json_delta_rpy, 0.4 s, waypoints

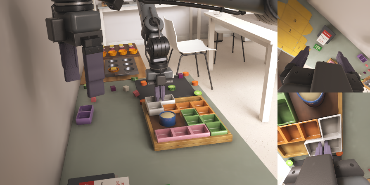R 54 -218 46, 1 0 -100, 97 -26 1, 7. L 394 187 337, 5 4 -100, 22 -98 -3, 94. Base. Camera 462 658 517, -32 -86 -41, -93 37 -7

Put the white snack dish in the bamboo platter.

{"right": {"position": {"x": -0.2, "y": 0.3, "z": -9.2}, "rotation": {"roll": -0.2, "pitch": 0.3, "yaw": 0.0}, "grip": 0.05}, "left": {"position": {"x": -0.4, "y": 0.1, "z": -0.3}}, "base": {"forward": 0.6, "left": 0.2, "turn_left": 0.0}}
